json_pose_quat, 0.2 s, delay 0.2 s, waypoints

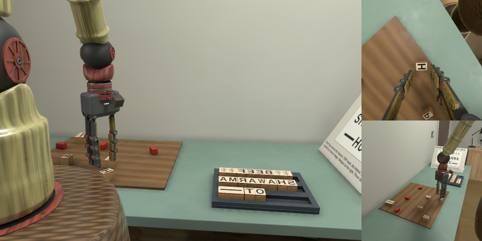R 461 -105 75, 0 0 -100, -64 77 0, 44. Base. Camera -392 -195 386, 96 -14 -25, -14 -99 0
{"arm": {"position": [0.461, -0.105, 0.075], "rotation": [0.001, 0.339, -0.941, -0.002], "gripper": 0.044}, "base": [0.000, 0.000, 0.000]}

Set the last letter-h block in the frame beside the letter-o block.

{"arm": {"position": [0.461, -0.104, 0.066]}, "base": [0.001, 0.000, 0.000]}
